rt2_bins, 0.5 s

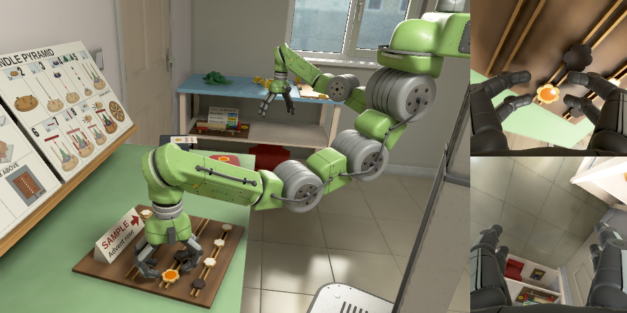R 594 -329 130, 0 0 -100, 60 80 0, 126, tips 18 -74 147, 18 74 147, -18 74 147, -18 -74 147. L 421 616 24, 0 0 -100, -64 -77 0, 45, tips 19 31 131, 18 -30 131, -18 -30 131, -18 30 131. Base. Camera 25 1065 566, 44 -80 -41, -86 -50 5

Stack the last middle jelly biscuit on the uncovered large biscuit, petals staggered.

0 128 128 128 128 128 128 0 128 128 128 128 128 128 128 128 128 128 128 128 128 127 122 128 128 130 196 128 123 128 128 135 128 128 136 128 128 121 128 128 128 128
